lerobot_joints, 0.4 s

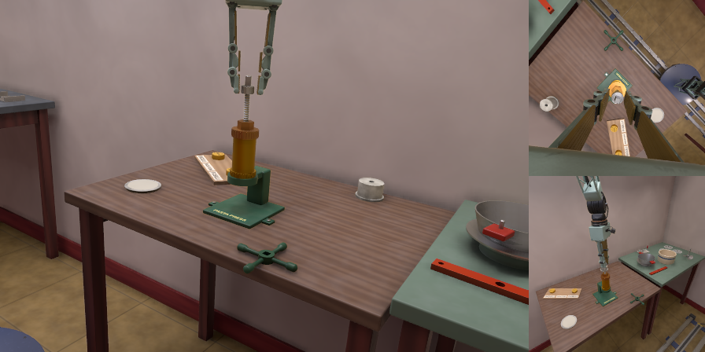R joints 55 36 108 -7 36 99, 424 -612 1076, -6 -4 -100, -53 85 0, 39. Torso joints 238. Camera -471 -1132 1198, 84 44 -31, 48 -87 7
{"j1.pos": 55.3, "j2.pos": 35.7, "j3.pos": 108.4, "j4.pos": -7.2, "j5.pos": 36.1, "j6.pos": 98.6, "grip.pos": 22, "t1.pos": 238.3}

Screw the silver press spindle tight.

{"j1.pos": 56.1, "j2.pos": 35.0, "j3.pos": 109.8, "j4.pos": -4.6, "j5.pos": 33.5, "j6.pos": 61.0, "grip.pos": 22, "t1.pos": 238.3}
